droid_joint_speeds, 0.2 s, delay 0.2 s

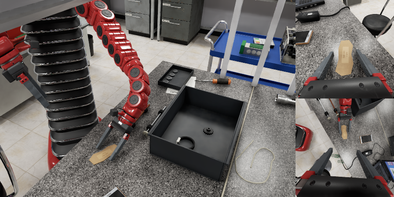R joints 41 24 -35 13 -1 -38 100, 675 -7 283, 17 40 -90, 95 17 26, 80. L joints 40 20 -11 1 43 -22 80, 713 158 14, 37 -68 -64, -88 -47 0, 74. Torso joints 719. Camera 1351 132 732, -77 24 -59, 30 95 1

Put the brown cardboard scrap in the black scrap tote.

[0.00, 0.00, 0.00, 0.00, -0.01, 0.00, 0.00, 0.00, 0.06, 0.00, -0.04, 0.00, -0.04, 0.00, 0.02, 0.82, 0.000]
